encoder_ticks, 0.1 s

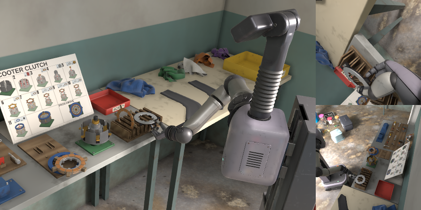R joints 51 86 79 117 -21 69 127, 423 -437 53, 77 -57 28, 22 -16 -96, 16, tips 13 21 105, 13 62 105, 6 36 62, -8 34 55. Torso joints 761. Base. Camera 219 1015 919, 12 -88 -47, -98 -18 10
2629,3030,2952,3384,1810,2830,3495,16,13,21,105,13,62,105,6,36,62,-8,34,55,761,0,0,2048

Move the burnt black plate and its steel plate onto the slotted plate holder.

2620,3035,2940,3411,1794,2856,3504,18,13,21,105,12,68,106,6,36,62,-8,34,56,761,0,0,2048
